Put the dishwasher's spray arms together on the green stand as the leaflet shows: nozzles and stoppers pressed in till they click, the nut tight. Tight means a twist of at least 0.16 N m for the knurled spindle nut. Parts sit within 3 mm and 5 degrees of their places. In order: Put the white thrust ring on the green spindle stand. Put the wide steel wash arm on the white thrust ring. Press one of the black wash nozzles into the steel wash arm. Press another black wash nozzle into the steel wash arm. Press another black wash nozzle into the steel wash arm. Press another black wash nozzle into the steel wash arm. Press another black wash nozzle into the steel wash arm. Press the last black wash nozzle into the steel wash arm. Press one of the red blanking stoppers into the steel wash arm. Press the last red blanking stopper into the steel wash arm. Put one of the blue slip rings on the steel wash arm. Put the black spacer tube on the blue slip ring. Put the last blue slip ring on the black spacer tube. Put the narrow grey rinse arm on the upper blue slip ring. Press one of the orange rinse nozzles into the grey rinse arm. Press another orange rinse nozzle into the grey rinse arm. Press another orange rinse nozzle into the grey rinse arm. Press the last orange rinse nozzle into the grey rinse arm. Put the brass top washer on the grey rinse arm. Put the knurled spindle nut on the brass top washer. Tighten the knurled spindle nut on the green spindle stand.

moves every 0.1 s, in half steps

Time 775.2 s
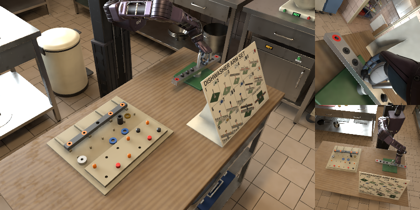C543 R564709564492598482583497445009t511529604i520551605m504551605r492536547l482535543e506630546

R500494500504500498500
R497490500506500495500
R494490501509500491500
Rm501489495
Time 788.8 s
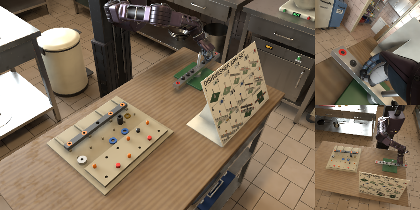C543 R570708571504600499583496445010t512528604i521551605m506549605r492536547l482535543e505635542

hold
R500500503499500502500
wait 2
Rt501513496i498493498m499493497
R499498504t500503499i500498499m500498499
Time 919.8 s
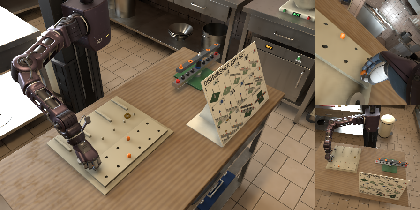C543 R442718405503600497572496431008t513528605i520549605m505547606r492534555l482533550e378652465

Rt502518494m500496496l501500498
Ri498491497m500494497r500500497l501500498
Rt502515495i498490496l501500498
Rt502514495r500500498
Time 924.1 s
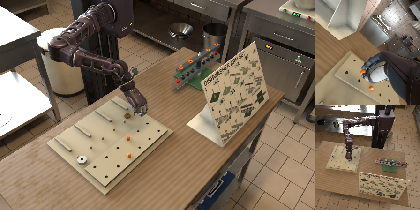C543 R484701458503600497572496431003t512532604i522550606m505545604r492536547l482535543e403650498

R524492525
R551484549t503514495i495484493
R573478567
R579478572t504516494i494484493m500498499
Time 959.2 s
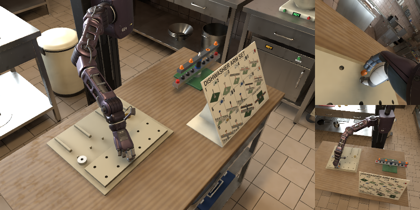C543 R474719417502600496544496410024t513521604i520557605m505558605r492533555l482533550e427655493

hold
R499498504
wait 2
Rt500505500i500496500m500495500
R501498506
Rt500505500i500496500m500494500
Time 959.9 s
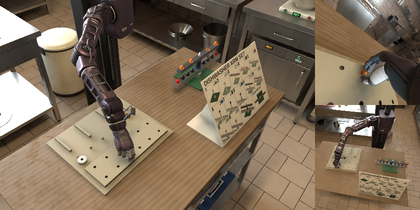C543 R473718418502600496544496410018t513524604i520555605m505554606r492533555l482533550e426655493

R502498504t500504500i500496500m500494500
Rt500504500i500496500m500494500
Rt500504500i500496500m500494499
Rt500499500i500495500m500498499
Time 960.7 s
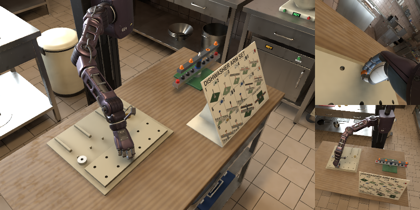C543 R474718418502600496544496410007t513529604i520550606m505547605r492533555l482533549e427655493

Ri499493497m500493497r500500497
Ri498491497l501501498
Rt501512496r500500498
Rr500500498l500500498
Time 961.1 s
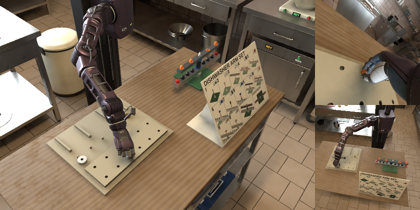C543 R474719418502600496544496410005t513530604i520550606m505546605r492533552l482534547e427655493

hold
Rt500514495i498491496r500500498l500500498
Rt500516494i498490496m499493497r500500498
Rt500518493i498489496m499492496r500501498l500501498
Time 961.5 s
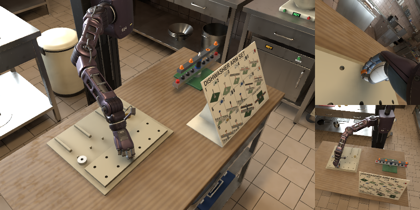C543 R474719418502600496544496410005t513530604i520550605m505546605r492533549l482534545e427655493

Ri498489496
hold
Rr500501499l500501499
R499486504
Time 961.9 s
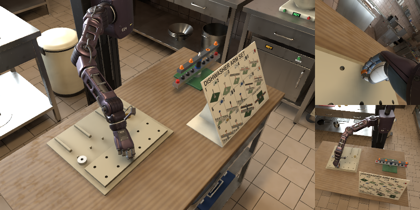C543 R474719418502600496544496410005t513531604i520550605m505546605r492534548l482535543e427655493

R499466504
R511450523500498500500
R529446553500494500500r499501499
R546448580500492500500e459464505
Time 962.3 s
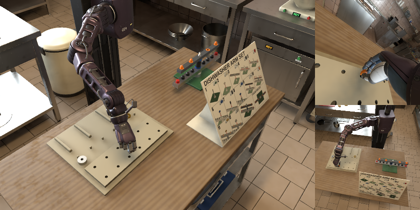C543 R476711422502600496546496411005t513531604i520550605m505546605r492535547l482535543e422651494

R555454594500490500500
R557458598500488500500
R557460598502488501500i498488495
R559460599503488500500
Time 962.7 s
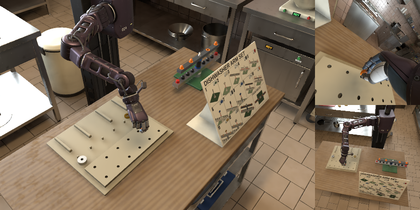C543 R488702440502600496552495415005t513531604i520550605m505546605r491536547l482535543e416646495

R559460599503488500500
R561458600500488500500e514476501
R561460600500490500500
R560460598502490501500
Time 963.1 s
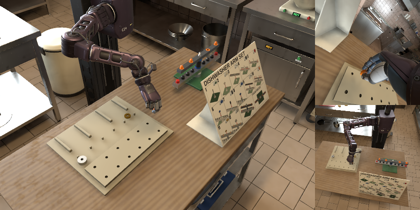C543 R500694460503600496558495419004t512530604i521549605m505546605r491536547l482535543e419642495

R559460596502488501500
R559460599502488501500
R559460599500488500500t503518493
R560460598501488498500e553464506
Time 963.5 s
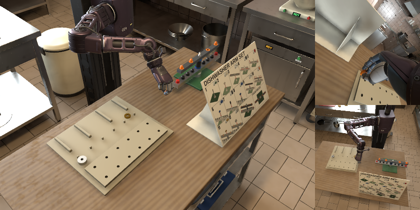C543 R511686479502600496564496424004t512530604i521549605m505546605r491536547l482535543e427637495

R559462596503488500500
R558464598502488501500
R559470599500490500500
R561474600500490500500e572464523
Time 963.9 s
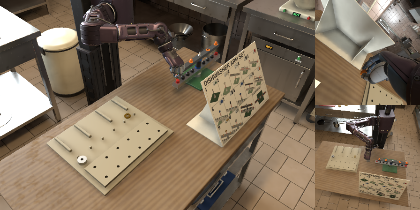C543 R523679498503600497570496429004t513531604i521550605m505545605r491536547l482535543e440630497

R561476603500488500500e577452533
R560480602500488500500e575452539
R561484603500488500500e578466542
R561488603501488498500i497487495m500494497e578466549
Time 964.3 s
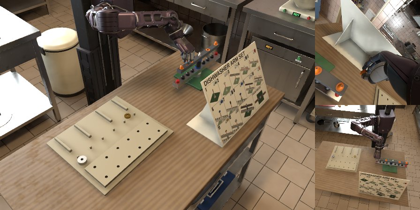C543 R536675518503600497576496435004t513531604i521550605m505545605r491536547l482535543e456622504

R561494603501488498500e577464558
R561496603500488500500e577474561
R561502603500488500500e577490561
R561506603500488500500e576500562
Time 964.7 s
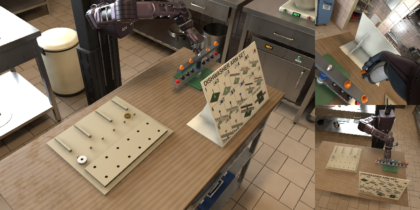C543 R549675538503600497581496441004t513531604i521549605m505545605r491536547l482535543e472617516

R561510603501488498500e574508565
R561512603501488498500e570512570
R561516603501488498500
R554518596498488499500
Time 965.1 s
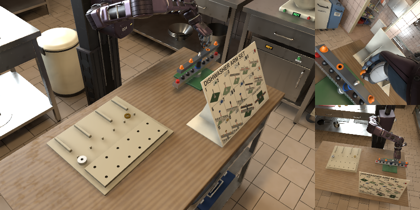C543 R561677558503600498585497448004t513531604i521549605m505545605r491536547l482535543e487619530

R546524580498490499500
R532530555
R515534528501498498500i496487494m500495497
R503530510t502515494i496488495m500497499r500501500
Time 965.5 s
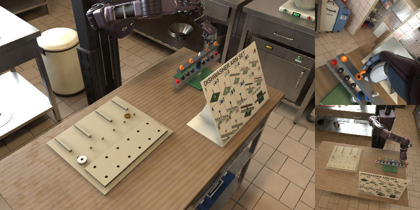C543 R568683570503600498587496451004t513531604i521550605m505545605r491536547l482535543e495624539

Rt502512496i497489496m500498500
hold
hold
Rt500513495
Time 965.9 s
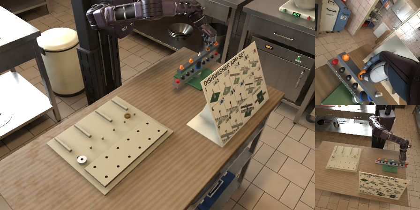C543 R568685570503600498587496452005t514530604i519550605m505545605r491536547l482535543e495625539

hold
hold
R497500500
hold
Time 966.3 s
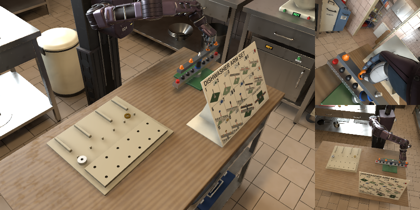C543 R568685570504600498587496452005t513530604i520550605m505545606r491536547l482535543e495625539

R498500499
hold
hold
hold
R498504503496500499500
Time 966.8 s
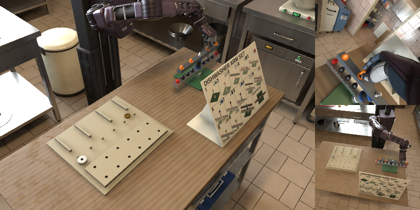C543 R568685569503600498587496452005t513530604i520550605m505545606r491536547l482535543e495625539

R496508502493500500500
R496512505490500503500
R499514504490500507500t500512496
R499510502491500506500e509512509
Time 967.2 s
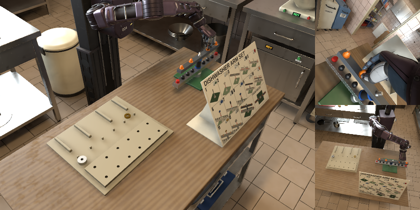C543 R568688569501600493588495452005t513530604i520550605m505545606r491536547l482535543e496626541

R496504499495500504500e504512498
Re500508493
R497500500
hold
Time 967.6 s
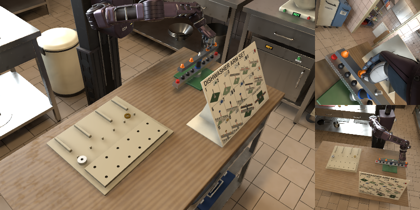C543 R568688569500600490588496452005t513530604i519550605m505545606r491536547l482535543e497628541

hold
hold
R499504502496500502500
R499510502495500504500e506514505
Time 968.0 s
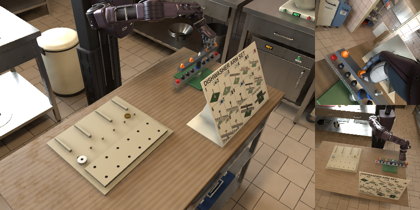C543 R568688569499599490588496452005t513530604i519550605m505545606r491536547l482535543e497628541

R498516503e507524500
R496520502t499513495m500498498e505526494
R497524500t499515494i498488495m500497498
R497526500499500502500t500517493i498487494m500496498
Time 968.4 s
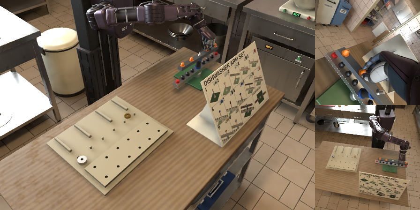C543 R567691569499599488588495452004t512531604i520550605m505545605r491536547l482535543e498632540

R498524499t501517493i498486494
R498514499
R500504500502500501500
R500494500503500500500e495490496
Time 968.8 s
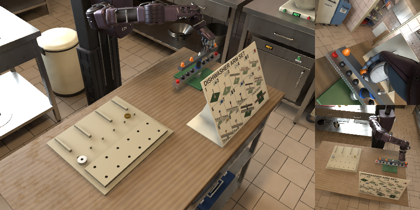C543 R567691569498599488588496452003t512531603i521550605m505545605r491536547l482535543e498632540

R500490497506498495500e491482491
R498488499509498491500e489486485
R497488498509500491500t500511497i497489496m500498499
R497490498510500493500
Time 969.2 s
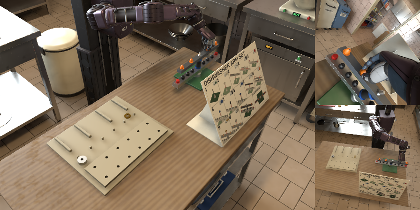C543 R567690568503600493588494452004t512531604i521550605m505545605r491536547l482535543e496630538

R500496500505500496500t501511496
Rt501512496
R499502502
hold
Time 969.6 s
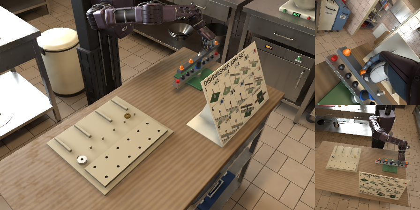C543 R568689568504600495587494452005t512530604i520550605m505545605r491536547l482535543e496630537

R499500502
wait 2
Rt500509497i498492497m500499499
Rt500502499i500498499m500499500
Rt500499500i500501500m500501500
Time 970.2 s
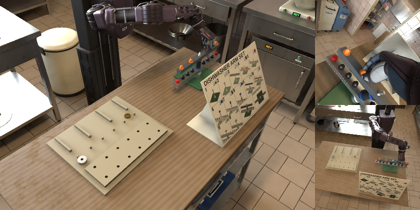C543 R568690568504600495587494452005t512530604i520550605m505545605r491536547l482535543e496630537

Rt500497500i500503500m500503500
Rt500495500i500505500m500507500
Rt500491500i500509500m500514500r500500501l500499501
Rt500494500i500505500m500510500r500498505l500499503
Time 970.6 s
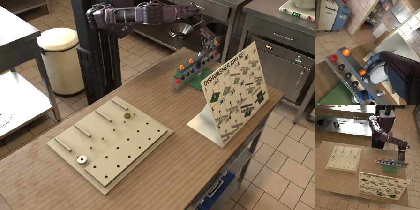C543 R568690568504600495588494452018t512524604i520556605m505553605r491536547l481535543e496630537

Ri500501500r500499504l501498505
Rr500498505l500499503
Rr500500503l501498503
R499496502l501499502
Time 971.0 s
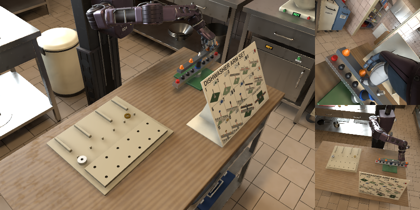C543 R568690568504600495588494452024t512521604i520558605m505558605r491534553l482533547e496630537

R499482502r500500502l501499502
R499468502l500500501
R498464503l500500501
R498468503r500500501
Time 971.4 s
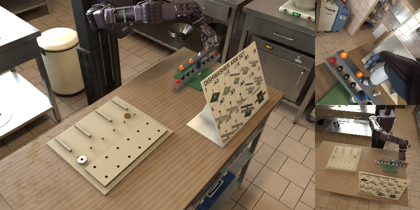C543 R568685568504600495588494452024t512521604i520557605m505558605r491534555l482532549e495628536

hold
R499492502
hold
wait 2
Rt500499501i499502501m500499500
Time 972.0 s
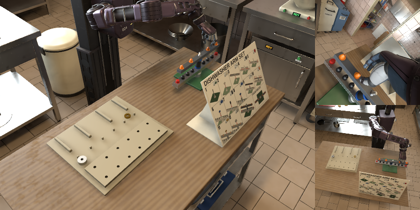C543 R567682568504600495588494452025t512521604i520558605m505558605r491534555l482532550e495627536

Rt500492502i498511502m500491495
Rt500481501i497521501m499482480
Rt500474499i496526498m500482468
Rt501477497i496520497m499489469
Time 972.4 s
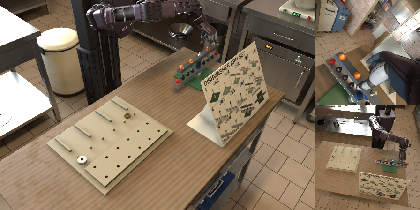C543 R567682568504600495588494452049t512499605i517582606m504538578r491534555l482532550e495627536

Ri496511497m501496479
Ri497504499
Rm501500495
Rt500501500i499499500m500500498
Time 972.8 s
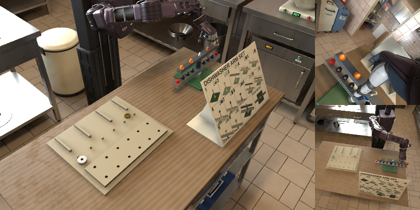C543 R567682568504600495588494452060t513490603i513588604m505537563r491534555l482532550e495627536

R485492494t500509500i499491500
R464480481501498498500t500514495i500488493e471472469
R435482463504494498500t500515489i500488490e447454447
R410496450507492497500t500512488i500490488e429462427
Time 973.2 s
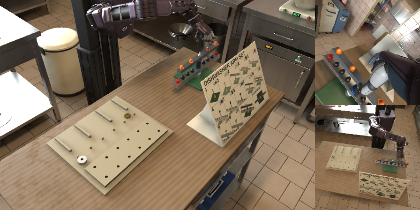C543 R559680563506600497589493454036t513506596i513573597m505536563r491534555l482532550e489622531

R396512442508492499500t500505497i500499500e418482412
R396518440508492499500t499503500i500496499m500500498r500500499l500501499
R396518440508492499500t500500499i500500499m500500499r500499500l500501500
R394518441506492499500t500502499i501496497r500500499
